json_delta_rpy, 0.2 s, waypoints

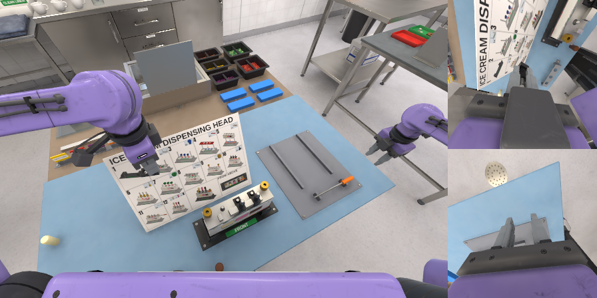R 508 -576 91, 0 0 -100, -96 -30 0, 36. L 352 178 296, 0 1 -100, -84 -55 -1, 14. Base. Head 0 55. Camera 122 0 694, 57 0 -82, 0 -100 0

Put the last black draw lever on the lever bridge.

{"right": {"position": {"x": 0.0, "y": -0.1, "z": -0.1}}, "left": {"position": {"x": -10.3, "y": -31.0, "z": -2.5}, "rotation": {"roll": 0.0, "pitch": 0.0, "yaw": -12.3}, "grip": 0.00}, "head": {"pan": 0.0, "tilt": -0.2}}
